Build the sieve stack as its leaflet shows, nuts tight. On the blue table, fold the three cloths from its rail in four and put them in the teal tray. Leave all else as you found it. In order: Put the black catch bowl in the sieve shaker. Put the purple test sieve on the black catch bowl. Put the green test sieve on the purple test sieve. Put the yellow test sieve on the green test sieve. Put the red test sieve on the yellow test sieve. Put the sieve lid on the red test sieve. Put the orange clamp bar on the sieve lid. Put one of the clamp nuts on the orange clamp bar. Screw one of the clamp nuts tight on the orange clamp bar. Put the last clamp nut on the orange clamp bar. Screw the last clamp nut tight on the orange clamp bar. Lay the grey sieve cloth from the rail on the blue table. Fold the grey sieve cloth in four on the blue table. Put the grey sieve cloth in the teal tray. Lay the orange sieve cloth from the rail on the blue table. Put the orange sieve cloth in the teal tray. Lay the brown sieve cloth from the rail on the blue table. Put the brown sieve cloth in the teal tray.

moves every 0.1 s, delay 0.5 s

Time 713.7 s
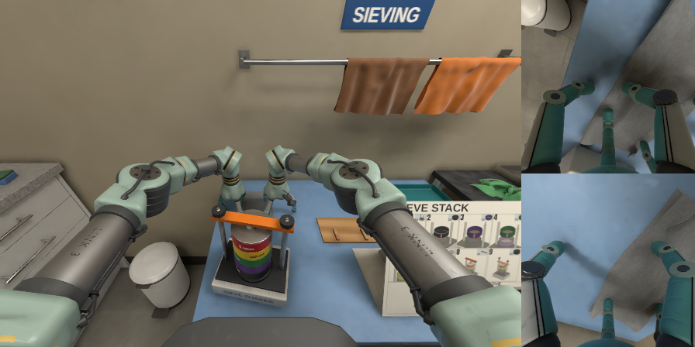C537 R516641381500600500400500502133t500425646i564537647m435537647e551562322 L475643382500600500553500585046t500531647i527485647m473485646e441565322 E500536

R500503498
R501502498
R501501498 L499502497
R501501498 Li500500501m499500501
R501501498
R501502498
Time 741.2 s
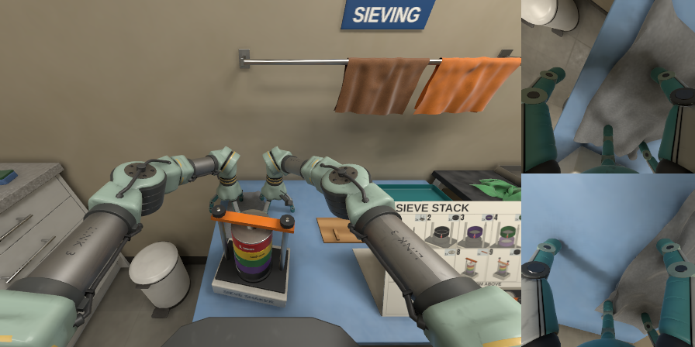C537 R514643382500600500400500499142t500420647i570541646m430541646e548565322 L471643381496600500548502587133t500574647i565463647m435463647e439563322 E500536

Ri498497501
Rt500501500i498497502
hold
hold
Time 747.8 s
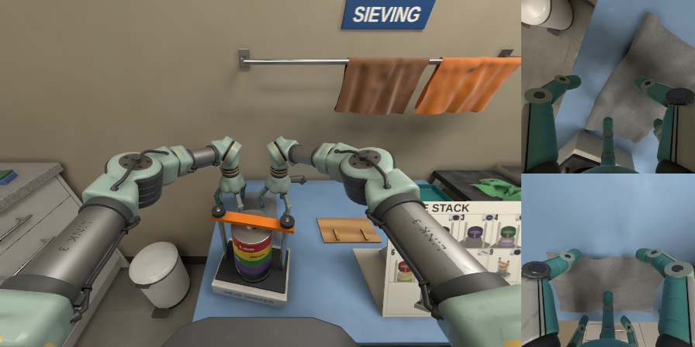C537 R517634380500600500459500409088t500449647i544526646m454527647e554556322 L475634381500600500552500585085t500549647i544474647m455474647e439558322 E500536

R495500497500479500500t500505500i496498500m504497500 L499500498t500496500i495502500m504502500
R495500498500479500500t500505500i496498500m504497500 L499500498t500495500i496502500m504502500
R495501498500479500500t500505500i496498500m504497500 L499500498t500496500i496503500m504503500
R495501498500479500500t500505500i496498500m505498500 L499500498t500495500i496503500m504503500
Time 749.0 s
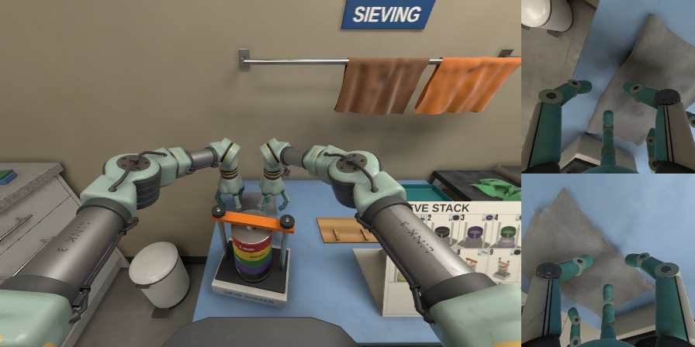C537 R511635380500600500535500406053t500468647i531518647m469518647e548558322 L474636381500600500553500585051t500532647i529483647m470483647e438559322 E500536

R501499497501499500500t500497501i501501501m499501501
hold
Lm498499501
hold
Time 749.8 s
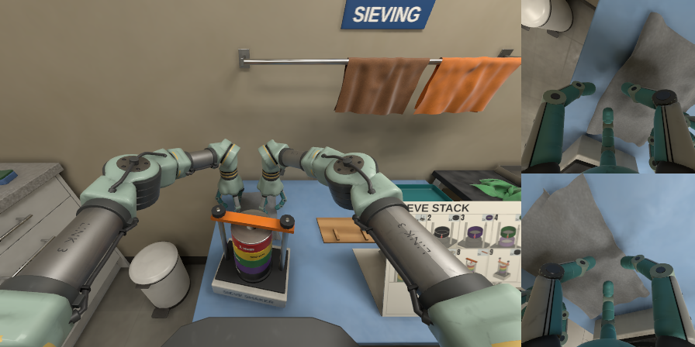C537 R510636380500600500547500412045t500470647i526515646m473515647e547559322 L474636381500600500553500585045t500531647i526485646m473485647e438559322 E500536

R501499498 L500500498
R501501498 L501501498
R501503497 L501503498
R501505497500500499500 L501505499500500501500
R501507497 L500507499
R501508497 L500508499
R501508497500500499500 L500508498500500501500
R501507497 L501507498
R500505497500500499500 L501505498
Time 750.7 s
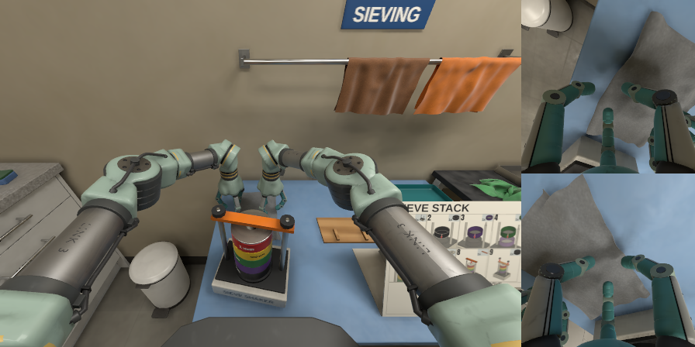C537 R510637380500600500547500412045t500470647i526515646m473515647e547559322 L474637381500600500553500584045t500531647i526485646m473485647e438560322 E500536

R501503497 L501503498
R501501497
hold
hold
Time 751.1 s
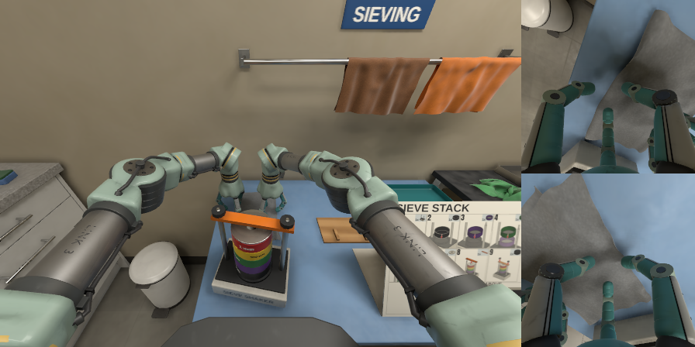C537 R510640380501600500547500412045t500470647i526515646m473515647e545562321 L474640381499600500553501585045t500531647i526485646m473485647e440562322 E500536

hold
hold
hold
hold
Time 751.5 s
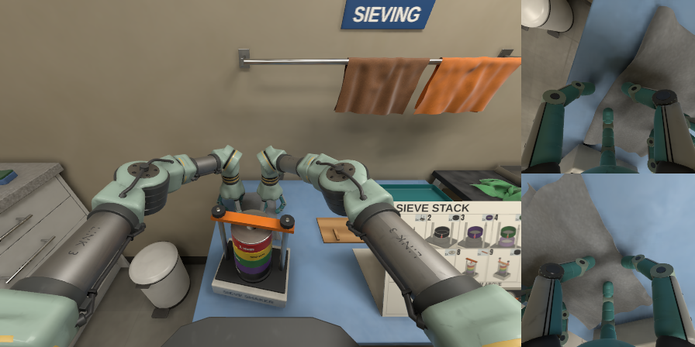C537 R510642380502600500547499412045t500470647i526515646m473515647e545563321 L474642381499600500554501584045t500531647i526485646m473485647e441563322 E500536

hold
R502500497 L500500498
R502502497 L500502498
R501504497 L500504498
R501504497 L500503498
R501504497 L499503498
Rt500499500
R501503498
hold
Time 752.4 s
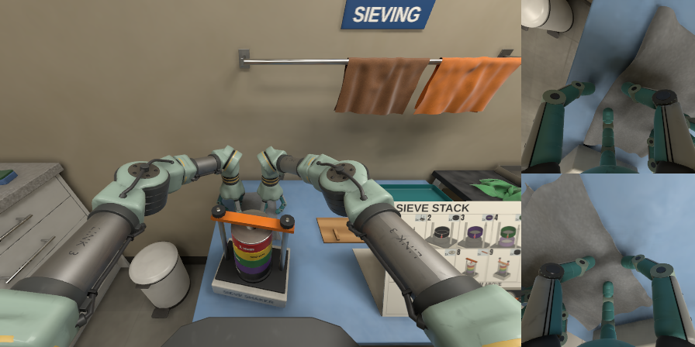C537 R510643380502600500547499412045t500470647i526515646m473515646e545563321 L474643381499600500554501584045t500531647i526485646m473485647e441564322 E500536

Rt500502500i497498499m502499500 L500503498t500496499i497502499m504502499
R500502497t500508498i490494496m510494497 Lt500490497i489506496m511507496
Rt500513496i483490493m517490494 L501502498t500485495i483510493m518510493
R499502497t500514495i483490492m518490492 L501502497t500486495i483510493m517510493
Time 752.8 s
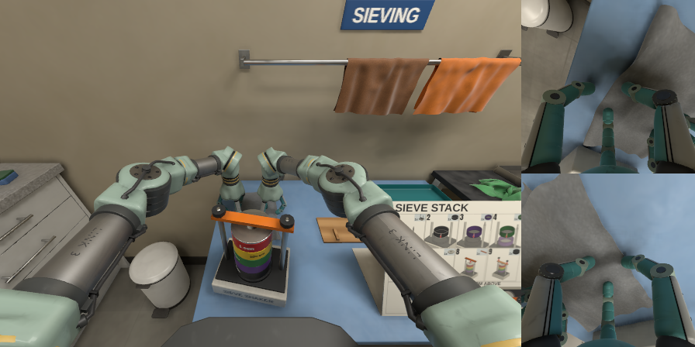C537 R510643380501600500547500412045t500470646i526515646m473515646e545564322 L474643382499600500553500585045t500531647i526485646m473485646e441564323 E500536

Rt500511496i488493495m513493494 Lt500490497i488507495m512507495
R499500497t500508498i492496498m508496497 L502500497t500493498i492504497m508504497
Ri495497499m505497499 Lt500495500i496502500m504502500
R499500497t500505499i494497498m506497498 L502500498t500495500i496502500m504502500
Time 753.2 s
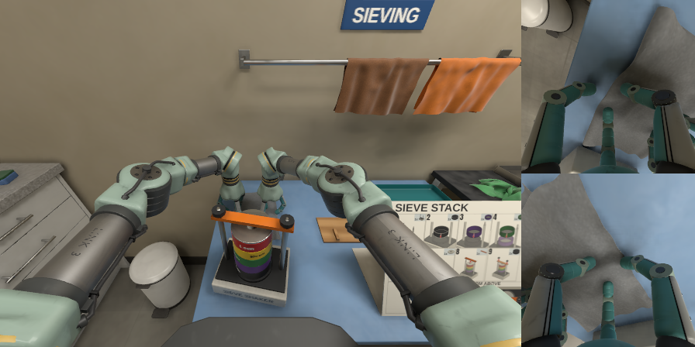C537 R510643380501600500547500412033t500474645i520512644m479512645e544564322 L474643382499600500553500585031t500525645i520489644m480489644e441565322 E500536

R500501497t500505499i493497498m507496498 L501501497t500494499i495503499m506504498
R499502497t500506499i493497497m508496497 L502502497m506504498
Ri492497497 Lt500493497i493503497m508505496
R499502497t500506498i491496496m510496496 Lt500494498i495502498m507504497
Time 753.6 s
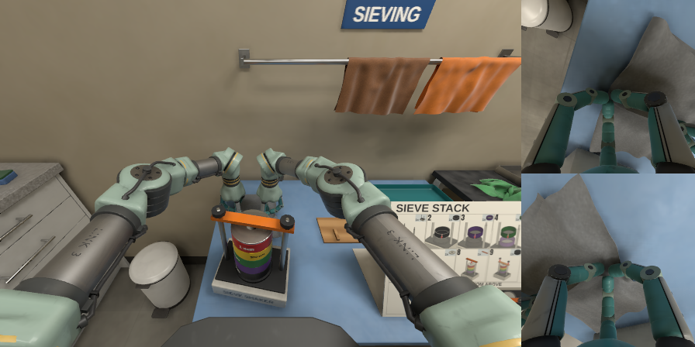C537 R510644380502600500547499412006t500487641i508504640m491505640e544564321 L475644381499600500554501584002t500512641i506497639m493496639e442565322 E500536

Rt500506498 L502503497t500493497i493503496m509505495
R499503497i490496495m511495495 Lt500493497i492504496m509506495
R499503496t500506498 L503502497t500493497m510506494
R498503496t500506497m511494494 Lt500493497i492504495
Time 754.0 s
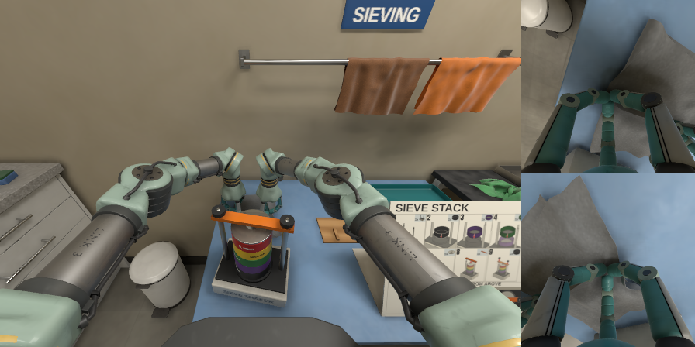C537 R509644380502600500547499412003t500489642i508503641m491504641e543565321 L475644382499600500553500585000t500510643i506498641m493496641e442565322 E500536

Rt500506497i489496494 L503503497t500493497i491504495m510507494
R498502496 Lt500493497i491505495
Rm511494494 L502502497m511507494
L502502497t500493497
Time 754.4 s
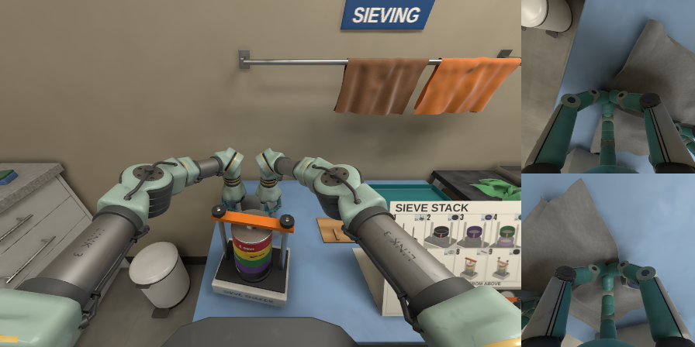C537 R509644381502600500547500412002t500491642i507502642m491504642e542565321 L475644382499600501553500585000t500509642i505498641m493495642e442565323 E500536

R499503497
Li490506494m512506493
Ri489496494 Lt500493497
R500502496
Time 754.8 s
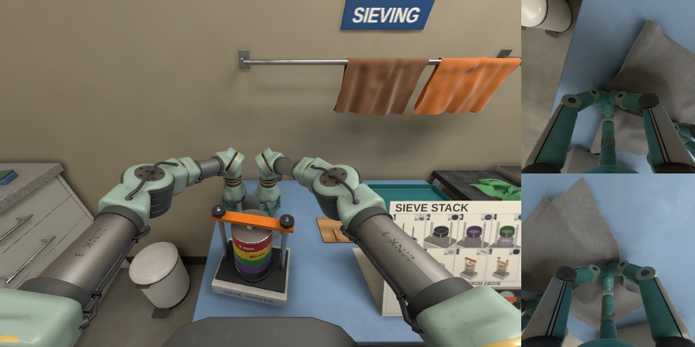C537 R508644381502600500547500412002t500491642i507502642m491505642e541565321 L476644382499600501553500585000t500508642i505497642m493496642e443565323 E500536

Lt500492496i489506493m512507492
Rt500506497
hold
hold
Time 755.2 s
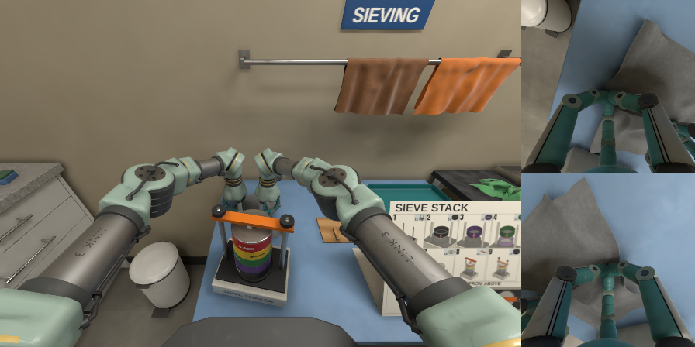C537 R508644381502600500547499412001t500491642i507502642m491505642e541566321 L476644382499600501553500585000t500507643i505497642m494497643e443565323 E500536

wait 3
Rm512494494
hold
hold
Rt500507497
R500502497
R500500497 L501501497
R500498497i489496494 L501499497
R500495497m512493493 L501496497
R501492497500500501500t500507497i489496494 L500492498499499499500
R501488496500500502500i489497494m513493493 L500488498
R502485497t500508496 L500484498
R501483497500500502500m513492492 L500483497500500499500
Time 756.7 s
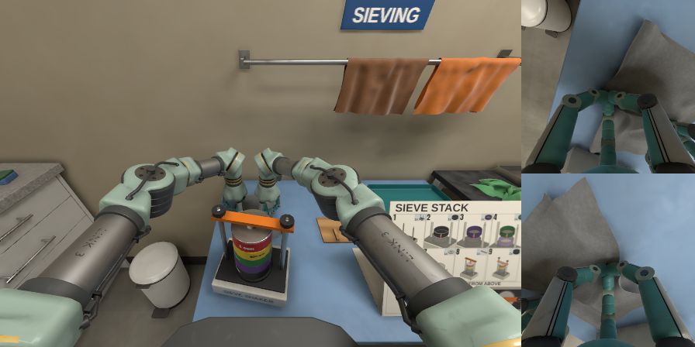C537 R508644381502600500547499412001t500491643i507501642m492505643e541565321 L476644382499600500553500585000t500507643i505497642m494497643e443565322 E500536

R501483497i489496494 L500483497
R501486497t500509496 L499486498500500499500t500501503i502498504m498498504
R501491497
Rm514492491 Lt500499502i501499503m500500503
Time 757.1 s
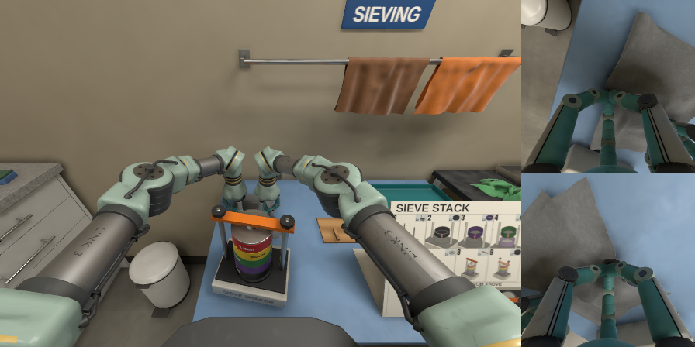C537 R508641380501600500547500412000t500491643i505501642m492505643e544562321 L476642381499600499553501585000t500508643i506498642m494497643e442563322 E500536

Rt500509495i489495493 Lt500496500i498501501m503502500
Ri488495493m514491491 Lt500495500i496502500m504503500
Rt500510495 Lt500498499i498501499m503502498
Lt500495498i495503497m506504497
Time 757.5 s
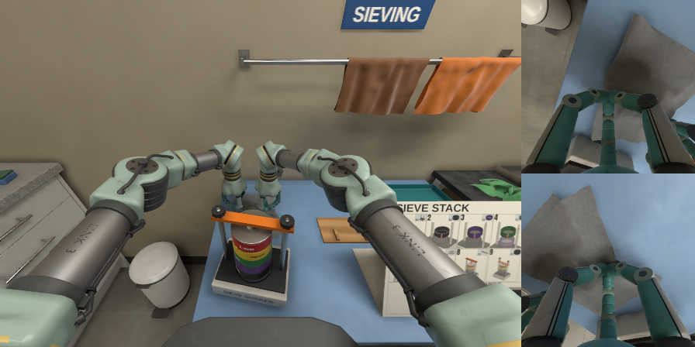C537 R508636380499600500547500412000t500491644i505501642m492505644e545559322 L476637381500600499553500585001t500509646i507496645m493496645e441560322 E500536

R501500497 Li494504497m507504497
R501501497m515491491 L500500497t500495498
R501503497 L500501497t500497498i496503498m505503497
R501504498m515491490 L500502497t500499499i498501499m502501498
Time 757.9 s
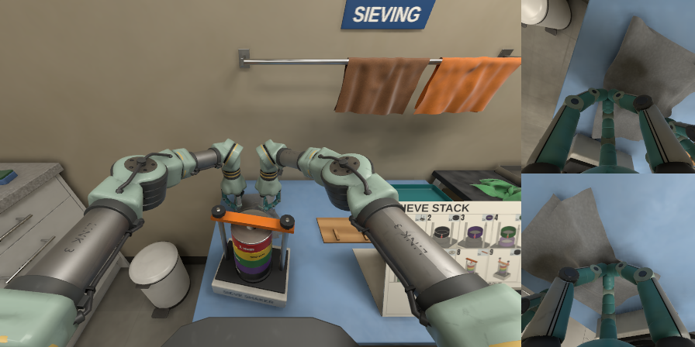C537 R508636380499600500547500412000t500492644i505501642m492505644e545559322 L476636381501600499553500585000t500507647i507496647m493496647e441560322 E500536

R500506498t500511494i487494492 L500503498t500506499i505497499m495497499
R500508498m515491490 L500504498t500501499i501499499m499499499
R500509497 L500504498t500507500i506496500m494496500
R501507498 L500503497501500501500t500502500i503498500m497499500
R501505497501500499500 L500502497t500506500i505497500m495497500
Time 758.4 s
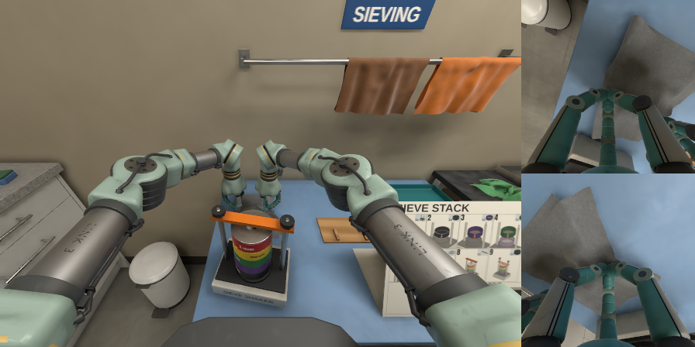C537 R508637380499600500547500412000t500492644i505501643m492505645e545560322 L476637381501600499553500585000t500508647i507496647m493496647e441560322 E500536

R501503497 L500502497
R501502497 Lt500503500
R501500497500500500500
Lm499500500
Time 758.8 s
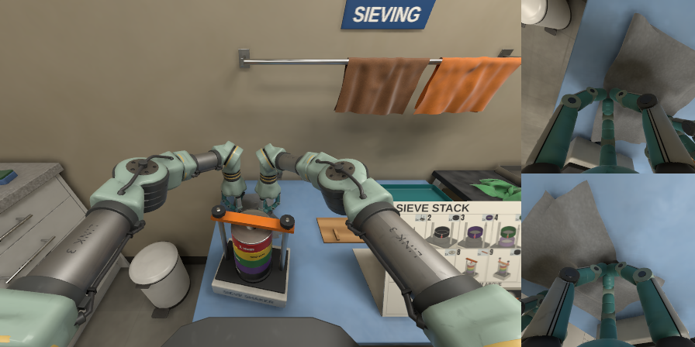C537 R508641380499600500547500412000t500492644i505501643m492505645e544562321 L476639381500600500553500585010t500514647i511493646m489493647e441561322 E500536

hold
hold
hold
R501499497
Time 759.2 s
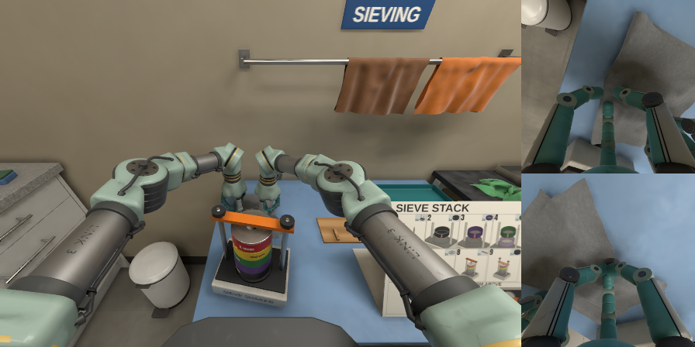C537 R508642380500600500547500412000t500492644i505501643m492505645e543563321 L476640381500600500553500585017t500517647i514492646m486492647e441562322 E500536

R501500497 L500499498
L500500498
R501501498 L500501498
Lt500502500i502499500m498499500
R502500497 L500501498
Rt500510495i489495493m514491491 Lt500503500i503498500m497498500
R503499497t500506497i494498497m509495495 L499501498
R503500497t500497500i504504502m499500500 Lt500504500i504498500m497498500
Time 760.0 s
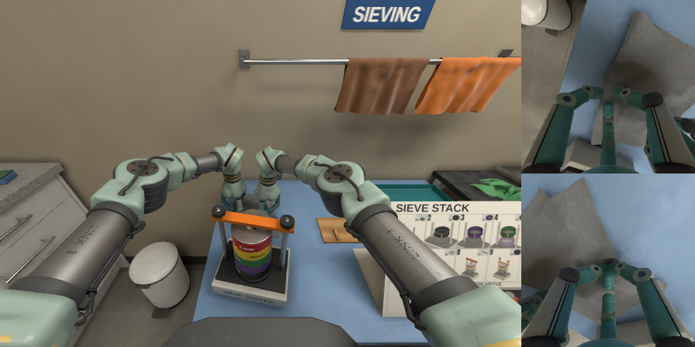C537 R508642380500600500547500412000t500492645i505501643m492505645e543564321 L476640381500600500553500585017t500517647i514492646m485492647e441562322 E500536

Rt500493502i509507504m495503502 Lt500503500
R503500497t500490502i512509504m492505502 L499499498t500504500i504498500m496498500
R503499498 L499499498
R503500498t500492501i508505501m493504501 L498499498t500504500i503498500m496498500
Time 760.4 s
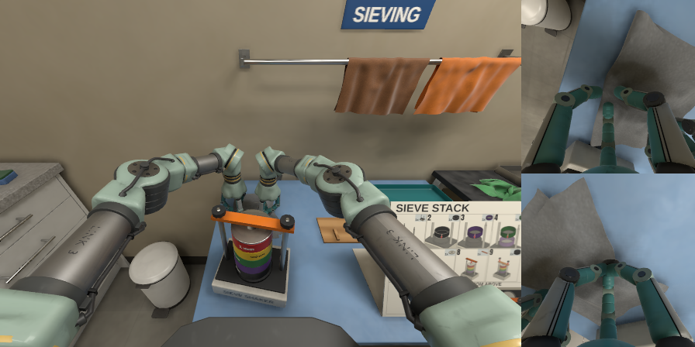C537 R508642380500600500547500412000t500491645i505501643m492505645e543564321 L476641381500600500553500585023t500520647i517490646m483490647e441563322 E500536

Rt500493501i506504501m494503501
R503500497t500491500i507504500m493504500 L498500498t500503500i503498500m497498500
Rt500492501i506504501m493504501 Lt500502500
R503500497t500490501i508505501m491505501 L499500498t500504500i504498500m497498500
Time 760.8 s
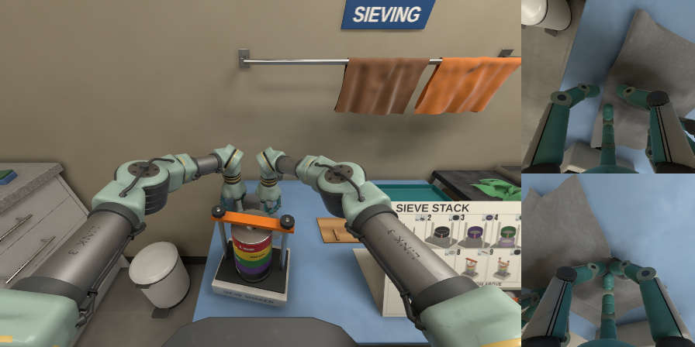C537 R508643380500600500547500412014t500484646i513507646m487508646e544564321 L476641381500600500553500585031t500524647i520488646m480489647e441563322 E500536

R503501497i507504501 L499500498t500503500
Rt500491500i508505500m491505500 L499500498t500504500i504498500m496498500
R503500497m493505500 L499501498
Rt500492500i505503500m491506500 Lt500503500i503498500m496498500
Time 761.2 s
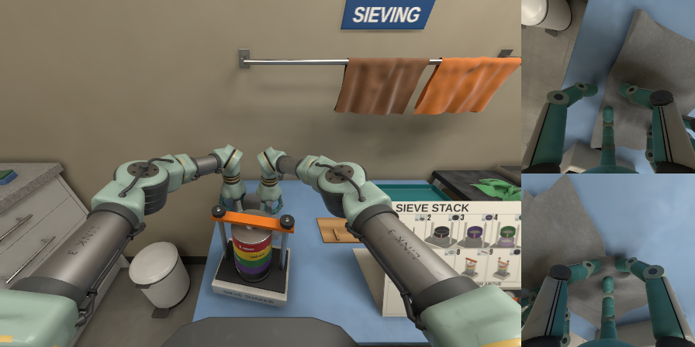C537 R509643380500600500547500412029t500477646i519511646m481511646e545564321 L475641381500600500553500585039t500528647i523486646m476487647e440563322 E500536

R502500497i502501500m494504501 L499501498
R502500497i499499499m498502500 Lt500504500i503498500m497498500
R503501497t500500501i498499500m501500501 L499501498t500503500
Rt500502500i497498499m502500500 L499501498t500504500i504498500m497498500
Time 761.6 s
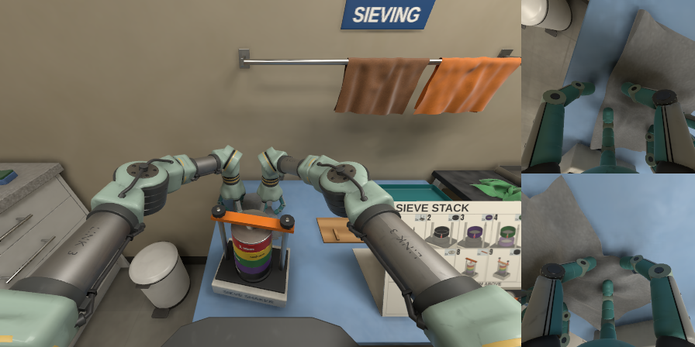C537 R510643380500600500547500412045t500469646i527516646m474514646e545564322 L475642381500600500553500585047t500532647i527484646m473485647e440563322 E500536

R503500497t500501500i500499500m501501500 L499501498
Rt500497501i504502501m497503501 L499501498t500504500i503498500m495497500
R503501497t500495501i506504501m495504501 Li502499500m495496500
R503501497t500492501i507505501m492505501 L499501498t500504500i503498500m493495501
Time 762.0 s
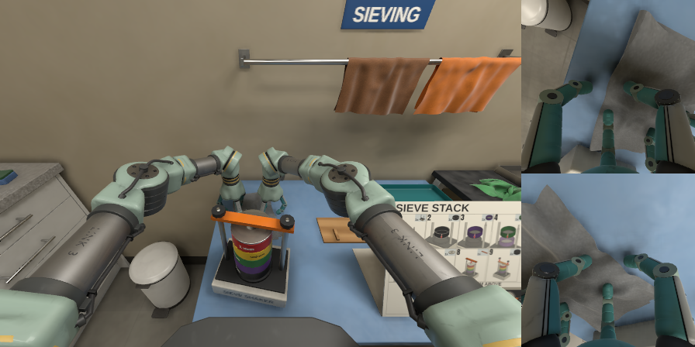C537 R510643380500600500547500412052t500465646i529517646m470516646e546564322 L474643381500600500553500585055t500535647i530482646m469483647e440564322 E500536

R503501497t500492500i506504500m492506501 L499500498m494495501
R503501497t500491500i507504500m491507501 Lt500505500i504498500m492495501
R503501497t500491500i507504500m490507501 L499501498t500503500m493495501
Rt500491500i508504500m489508501 L498501498t500504500i504498500m492495500
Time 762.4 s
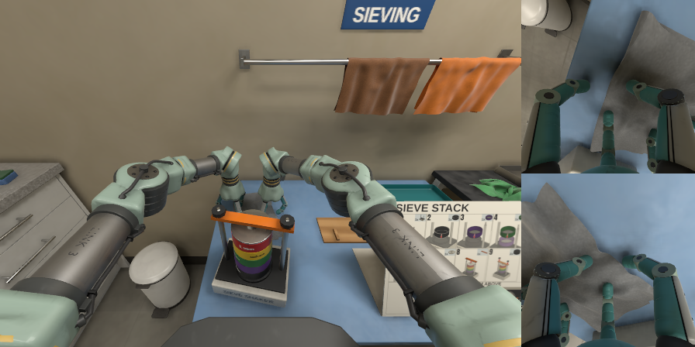C537 R511643380500600500547500412052t500465646i530517646m471516646e547563322 L474643381500600500553500585061t500539647i534480647m467482646e440564322 E500536

R503500496t500493501i507503500m490508501 Lt500502500m493496500
Rt500496500i503501500m491507500 L499500497
R502501497t500499500m496504500
Rt500508499i490495499m510495499 L500500498m498499501
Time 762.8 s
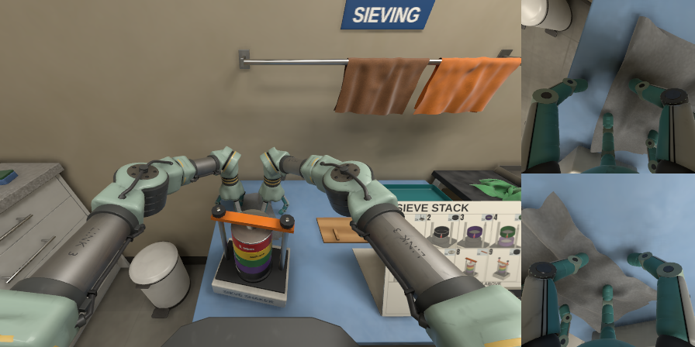C537 R511643380500600500547500412067t500457646i536521646m465519646e547563322 L474643381500600500553500585071t500544647i537479646m462478646e440564322 E500536

Rt500514498i482490497m520489497 L500500498m499499501
Rt500517497i479488495m524486495 Lm500500501
Rt500513498i486492497m516490497 Lm501500501
Rt500507500i494497500m507496500 Lm502501501
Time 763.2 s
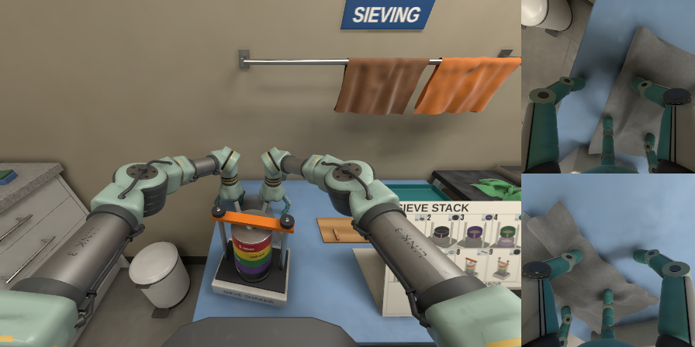C537 R512643380500600500547500412084t500449647i543524646m456525646e548563322 L473643381500600500553500585079t500546647i540477646m457475646e439564322 E500536

Rt500503501i500500502m501500502
Rm499501502 Lm502501501
Ri502501502 Lm503501500
Rt500500501m498501501 Lm503502500
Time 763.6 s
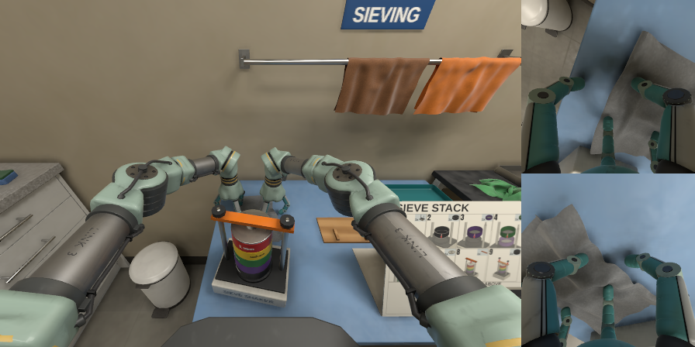C537 R512643380500600500547500412045t500465644i525514643m476514643e548563322 L473643381500600500553500585079t500546647i540477646m456475646e440564322 E500536

Ri502501501 Lm503502500
Rm498501501 Lm503502500
Rm498501501
Rt500499501 Lm503502500
R501499497m498501501 L500499498
R501497497i501501501 L500498498
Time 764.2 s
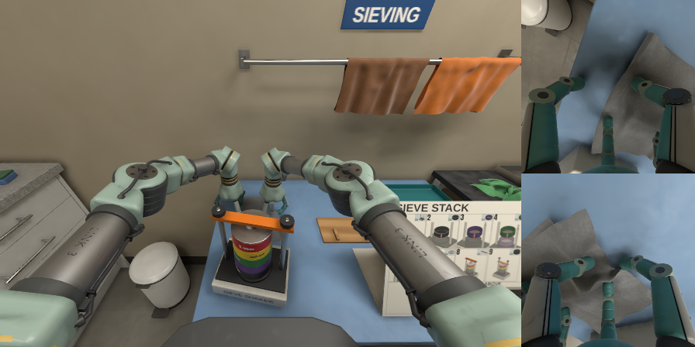C537 R512643380500600500547500412041t500469645i525514646m477513645e548563322 L473643381500600500553500585077t500546647i540477646m459476647e440564322 E500536

R501495497 L500495499
R500492497 L500492499
R500488497 L500488498
R500484497i502501500m496502501 L500485497m499499500
R501483498t500491501i509505500m489506501 L500484497
R501483498t500485500i514508500m485509500 L500484498
R501485498m488507500 L500485498
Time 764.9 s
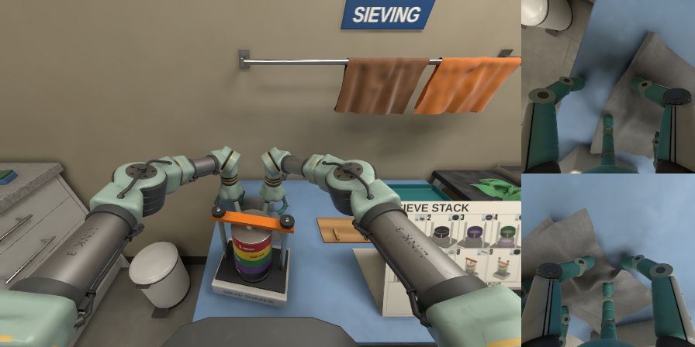C537 R512642380500600500547500412044t500468646i526515647m476514646e549562322 L473642381500600500553500585076t500546647i540477646m461478647e439563322 E500536

R501486498 L500487499m499500500
R501489498t500498500 L500490498
R501491497 L500492498
L500494498
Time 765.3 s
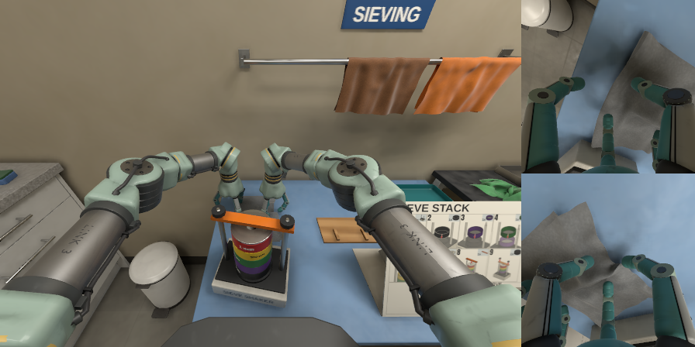C537 R512638380500600500547500412056t500463647i531518647m469518647e550559322 L473638381500600500553500585076t500546647i540477646m461477647e438560322 E500536

hold
hold
hold
hold
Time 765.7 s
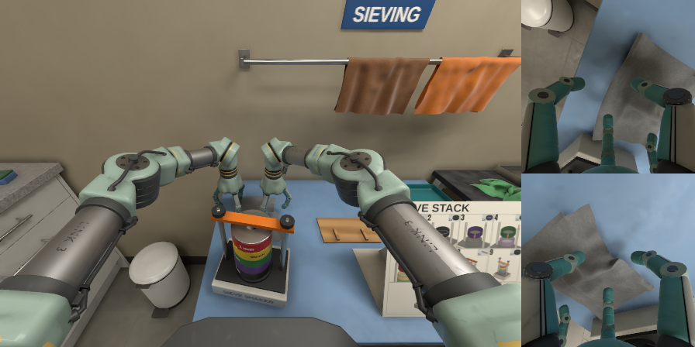C537 R512634380500600500547500412076t500453646i540523647m460523647e550556322 L473634381500600500553500585076t500546647i540477646m460477647e437558322 E500536

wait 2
R500500497500499500500 L500499495
R500501495500498500500 L501501492500498500500
R499504494500496500500 L501503489500497500500
R499505493500495500500 L501505487500495500500
R499507492500494500500 L501507485500494500500
R499509491500493500500 L501508484500492500500
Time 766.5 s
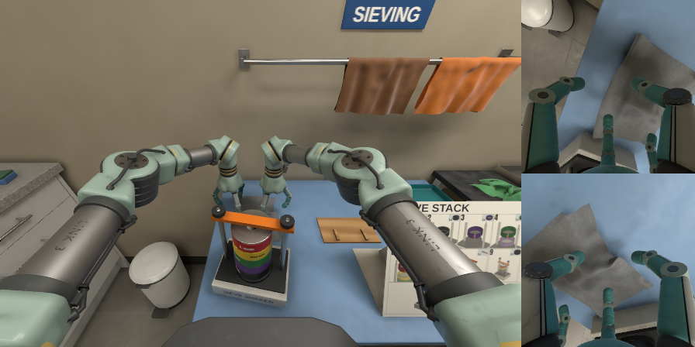C537 R512633380500600500547500412077t500453646i540523647m460523647e550556322 L473633381500600500553500585076t500546647i540477646m460477647e437557322 E500536

R499510492500492500500 L502508486500492499500
R499509494500492500500 L501508490500492499500
R500508496500494500500 L500508494500494500500
R500508497 L500508496
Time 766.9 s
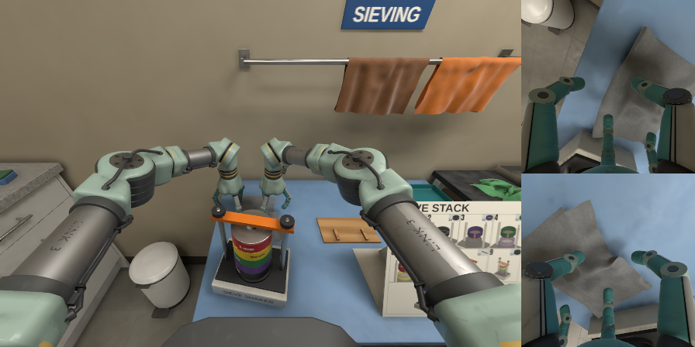C537 R512635378500600500551500414077t500453646i540523647m460523647e551556322 L474635378500600500549500587076t500546647i540477646m460477647e434557321 E500536

R501507498 L500507498
R501505498 L501505498
R501503498 L501503498
R500502498 L501502498
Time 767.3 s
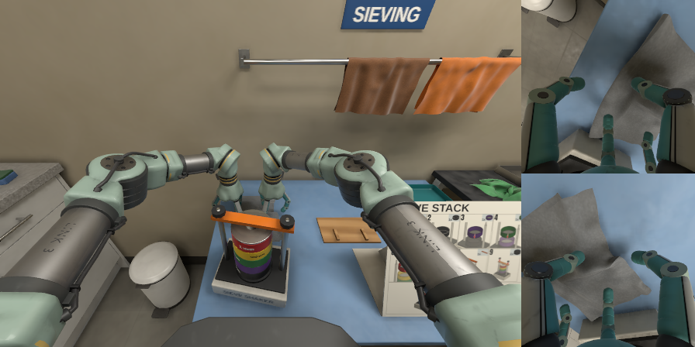C537 R511638377500600500558500419077t500453646i540523647m460523647e552558322 L474638374500600500541500591076t500546647i540477646m460477647e431559321 E500536

hold
hold
hold
hold
